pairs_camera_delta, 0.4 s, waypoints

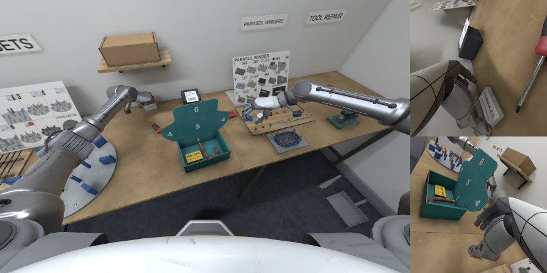R 226 -79 669, -20 56 80, -94 -34 0, 43, tips 14 21 134, 25 80 135, 6 81 135, -12 81 131. L -364 -206 894, -20 13 97, -90 35 -24, 65, tips 10 4 133, 16 -106 135, 7 -47 80, -11 -43 71. Base. Head 0 52. Camera 621, 0 -62 -79

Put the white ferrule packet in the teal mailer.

R: position x=+0 y=+0 z=+0 rotation rx=+0.1 ry=+0.0 rz=+0.0 grip=+1 thumb thumb_x=-1 thumb_y=+0 thumb_z=+0 index index_x=+0 index_y=+0 index_z=+0 middle middle_x=+0 middle_y=+0 middle_z=+0 ring ring_x=+0 ring_y=+0 ring_z=+0 | L: position x=-10 y=+7 z=+43 rotation rx=+0.1 ry=+0.5 rz=+0.0 grip=-2 thumb thumb_x=+0 thumb_y=-1 thumb_z=+0 index index_x=+0 index_y=+0 index_z=+0 middle middle_x=+0 middle_y=+0 middle_z=+0 ring ring_x=+0 ring_y=+0 ring_z=+0 | base forward=+0 left=+0 turn_left=+0.0
